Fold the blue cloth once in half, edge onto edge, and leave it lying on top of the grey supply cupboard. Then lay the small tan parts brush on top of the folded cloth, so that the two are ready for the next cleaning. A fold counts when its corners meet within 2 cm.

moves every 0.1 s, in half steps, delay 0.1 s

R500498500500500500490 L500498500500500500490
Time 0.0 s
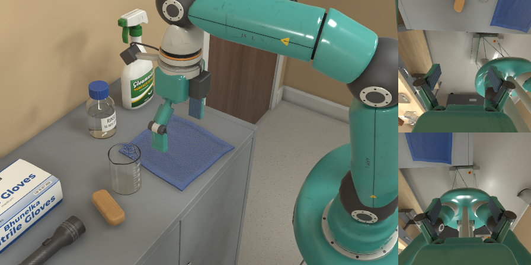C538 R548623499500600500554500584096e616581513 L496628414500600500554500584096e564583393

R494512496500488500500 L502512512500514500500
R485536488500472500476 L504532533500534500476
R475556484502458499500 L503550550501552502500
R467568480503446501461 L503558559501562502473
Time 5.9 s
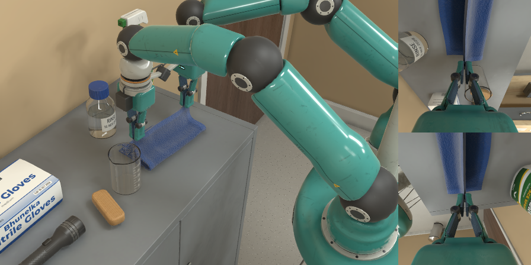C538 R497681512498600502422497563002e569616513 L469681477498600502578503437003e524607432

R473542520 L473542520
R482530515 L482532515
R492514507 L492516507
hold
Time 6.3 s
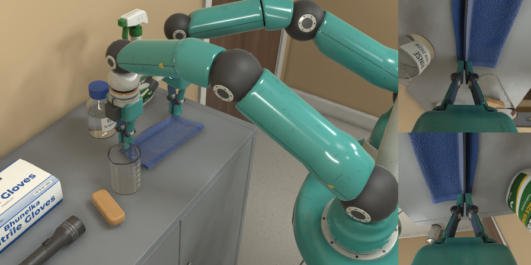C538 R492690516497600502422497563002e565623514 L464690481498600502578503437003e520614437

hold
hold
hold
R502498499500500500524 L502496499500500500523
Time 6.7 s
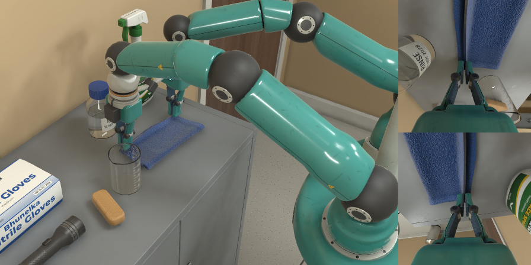C538 R492690516497600502422497563002e565623514 L464690481497600502578504437003e520614437

L502496499
hold
hold
hold
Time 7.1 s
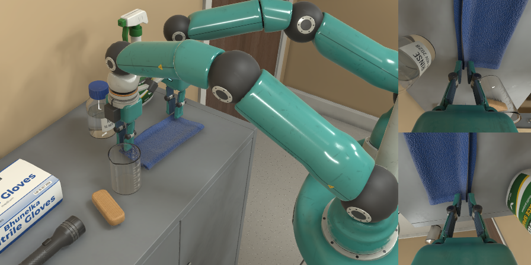C538 R492690516497600502422497563025e565623514 L464690481497600502578504437022e520614437

hold
R500486500 L500488500
R498468501 L498468501
R504448499 L505448490500492500500
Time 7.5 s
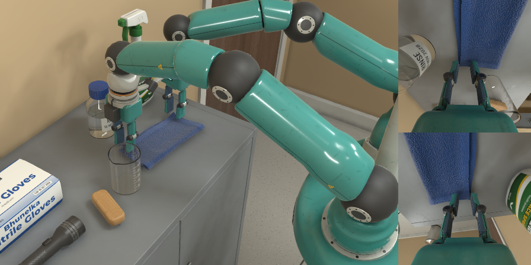C538 R492688516497600502422497563026e565623513 L463688482497600502578503437026e520613437

R515434494 L520436467501480502500
R532428495 L529430447501470502500
R552430498 L530426436501466502500
R567440507 L526434433499464503503
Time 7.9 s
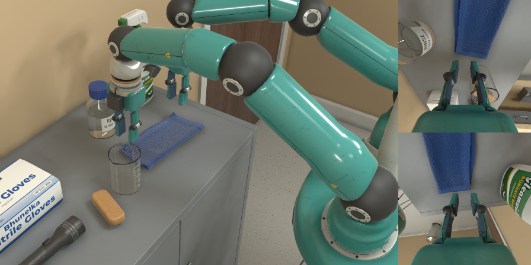C538 R497675516497600502422496563026e572612514 L467675473496600502587505451026e527602427

R576456517 L519448431498464501500
R582468521 L510464435500464500506
R585476522 L506476440501464502500
R580482520 L503484445499464503505
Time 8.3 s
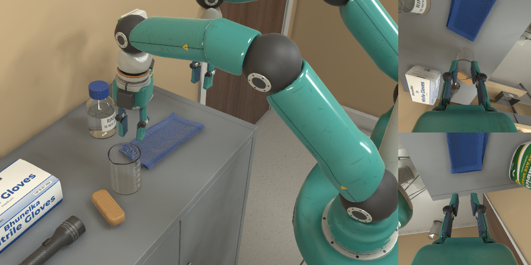C538 R514666519497600502422496563026e589597520 L471665459494600501597506478032e534595417

R570484517 L501490444498464501500
R556486513 L496496444500464500505
R540488511 L494500444501464502500
R526492507 L494502449499464503504
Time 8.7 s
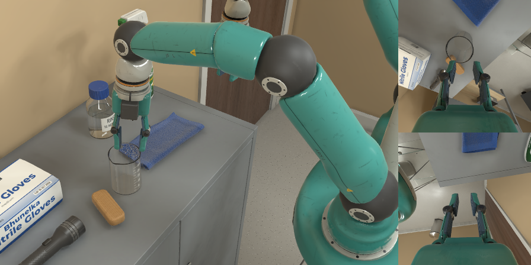C538 R528663523497600502422496563026e601590523 L470663446493600499600507506041e537593411

L492506454499464503500
L489514457499464503503
R499498498 L482524458501464502500
L475540460501464502500
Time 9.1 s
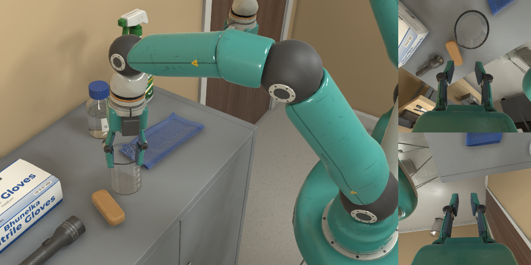C538 R530663524497600502422496563026e602590523 L468666436492600496594509533047e536594407

R502496499 L468556465499466503500
L466558476499470503500
L471550490501478502500
R502498499 L482534498501486502500
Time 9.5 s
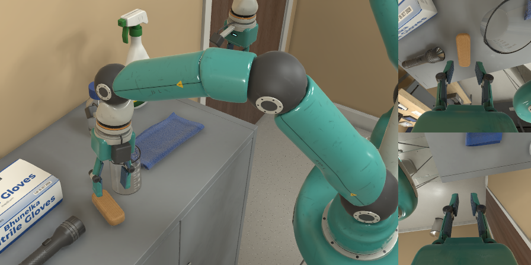C538 R530662524497600502422497563026e602589523 L461678430492599494583510555047e529599408

L493512498
hold
L502496499
hold
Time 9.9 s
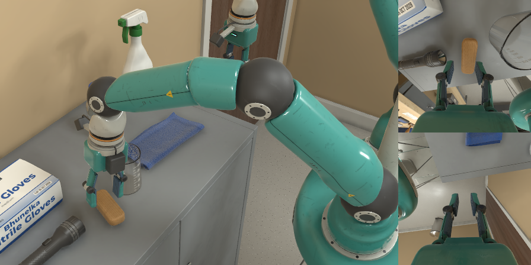C538 R530662524497600502422497563026e602589523 L459682429491599494580510559047e528600408

L501502504506500498510
L503510508520500497500
L502522506523500498513
L501532502516500498500
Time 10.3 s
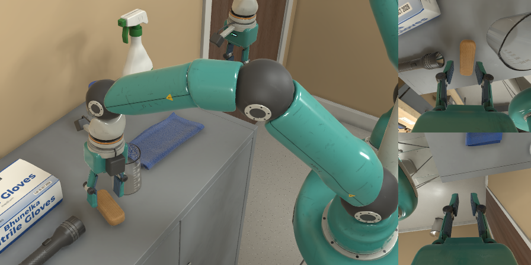C538 R530663524497600502422497563026e602589523 L459684431493600503580504559049e528601406

L501536502
L501530502502500499500
L502520499500500500460
L502508499500500500460
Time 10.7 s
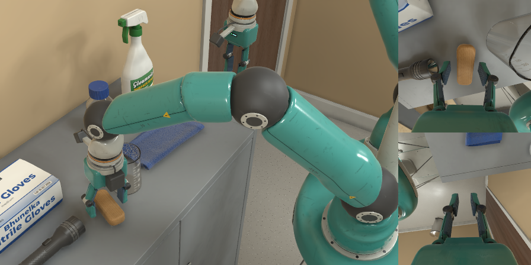C538 R530663524497600502422497563026e602589523 L459691431494599508581500559060e525603405

L502500499500500500460
L500498500
L500498500500500500460
L500496500500500500460
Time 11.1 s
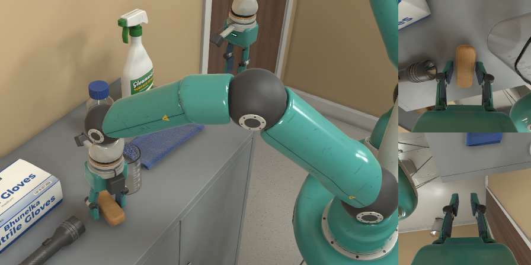C538 R530662524497600502422497563026e602589523 L459692431494599508581500559036e525604405

L502496499500500500490
L502498499500500500490
L501498497500500500490
hold
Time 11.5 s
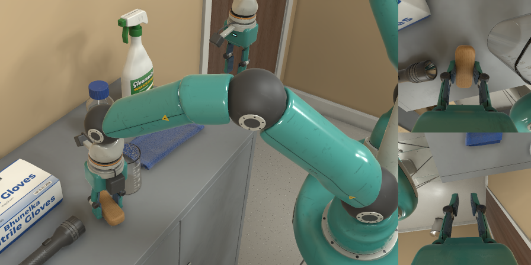C538 R530662524497600502422497563026e602589523 L459692431494599508581500559035e525604405

hold
L500496500
hold
hold
hold
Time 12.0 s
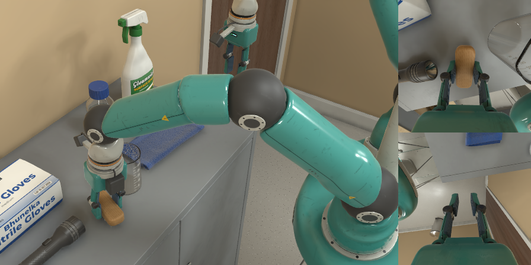C538 R530662524497600502422497563026e602589523 L459692431494599508581500559035e525604405

L497474503501504502500
L492448507500510500500
L489428510500516500500
L486416514500520500500
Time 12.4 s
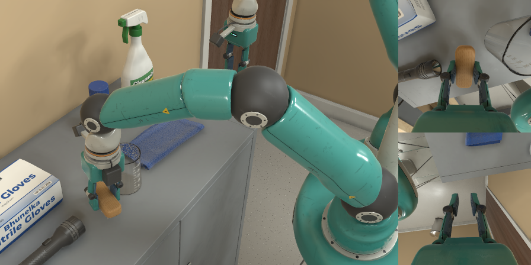C538 R530662524497600502422497563026e602589523 L458683433494599509585500553035e526602406

L485406516500522500500
L487406522500524500500
L497426537500528500500
L509452554500530500500
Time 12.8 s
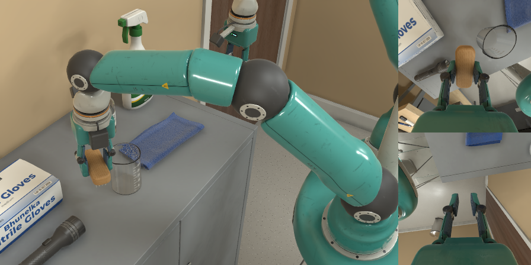C538 R530662524497600502422497563026e602589523 L455664438496599510593500536035e526602411

L522474571500532500500
L532490580500534500500
L536496585500536500500
L536498587502536499500
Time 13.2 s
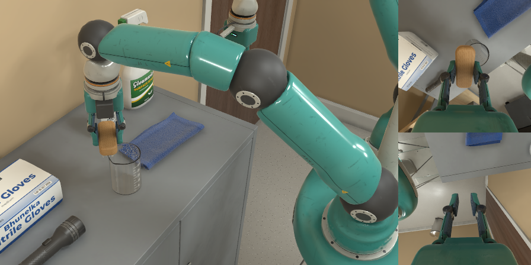C538 R530662524497600502422497563026e602589523 L461661456499600510599500511035e527601419

L537498589502536499500
L537498589500536500500
L536496587500536500500
L536498585502534499500
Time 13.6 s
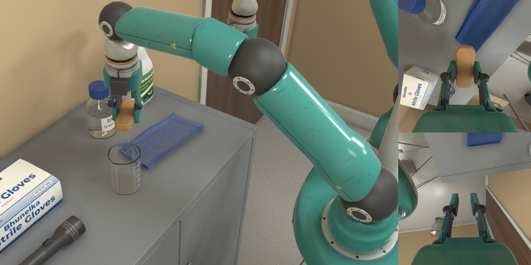C538 R530662524497600502422497563026e602589523 L469661475502600510598500482035e527602429

L534500581502534499500
L533506573500534500500
L535528560500532500500
L535554543502530499500
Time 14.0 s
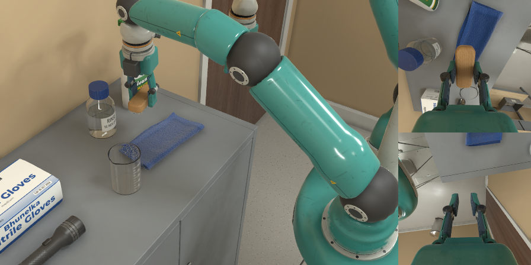C538 R530663524497600502422497563026e602589523 L476664492504600509591500458035e528605439

L530574519503526501500
L527582503501522502500
L522576496500518500500
L518562498500514500500
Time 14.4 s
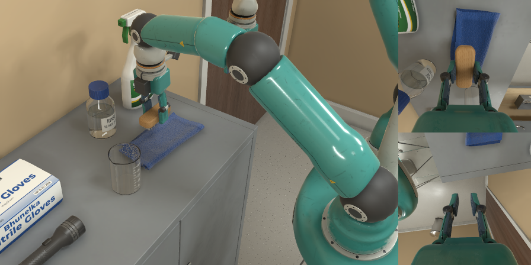C538 R530662524497600502422497563026e602589523 L482682494506599508582500442035e527606439

L514546497500512500500
L509530497500508500500
L506514498
hold
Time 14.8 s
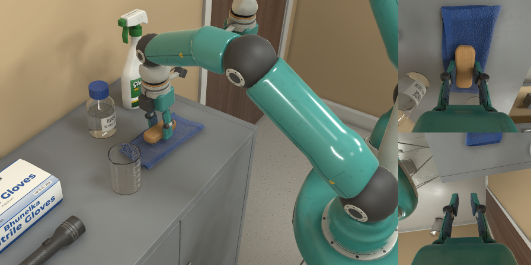C538 R530662524497600502422497563026e602589523 L484690494506599508578500437035e526607439

hold
L502496499500500500523
hold
hold
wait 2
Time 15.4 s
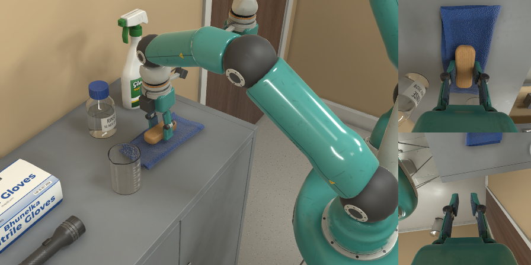C538 R530662524497600502422497563026e602589523 L484690494506599508578500437036e526607439

hold
hold
hold
L502494499
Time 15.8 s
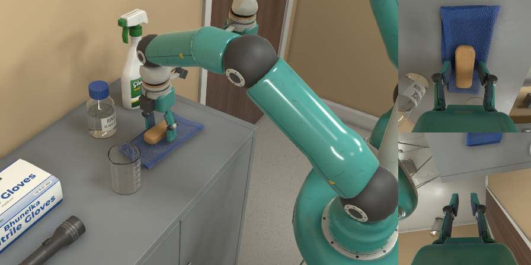C538 R530662524497600502422497563026e602589523 L484690494506599508578500437058e526607439

L502468499
L501440497
L511418490
L523412483
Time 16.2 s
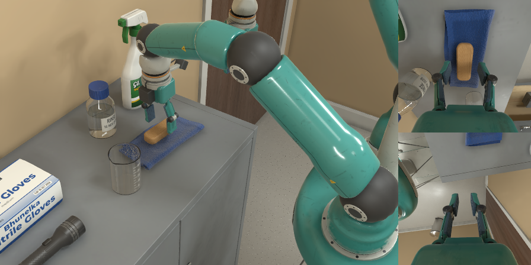C538 R530663524497600502422497563026e602589523 L485679493506599508578500437058e529603437

L539420468
L552436457
L552452457
L543466465
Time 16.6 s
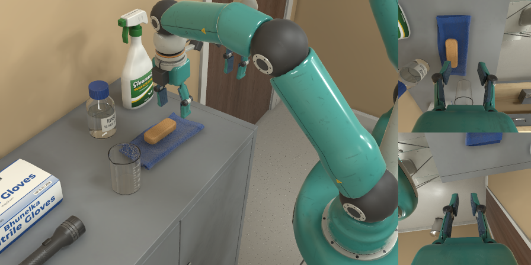C538 R530662524497600502422497563026e602590523 L495664485506599508578501437058e538593427

L523482483
L507494495
hold
hold
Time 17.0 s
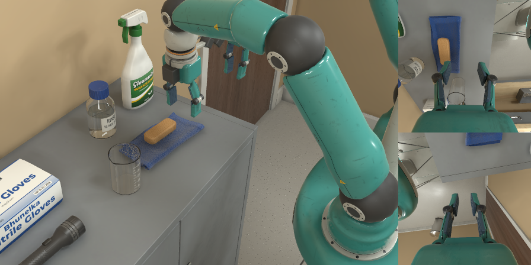C538 R530663524497600502422497563026e602589523 L498662483506599508578500437058e541591425

hold
hold
hold
hold
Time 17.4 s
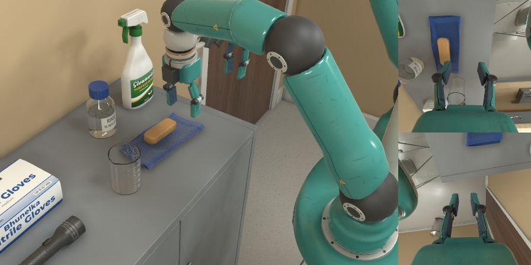C538 R530662524497600502422497563026e602589523 L498662483506599508578500437058e541591425

hold
hold
hold
hold
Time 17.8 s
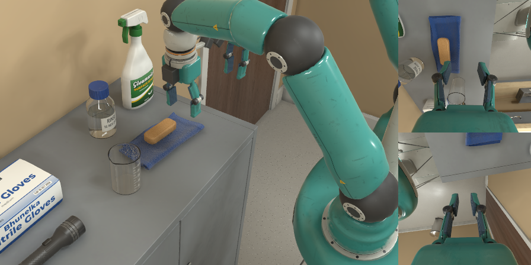C538 R530662524497600502422497563026e602589523 L498662483506599508578500437058e541591425

hold
hold
hold
hold
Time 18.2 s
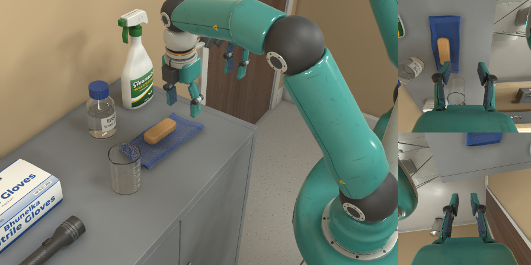C538 R530662524497600502422497563026e602589523 L498662483506599508578500437058e541591425

done
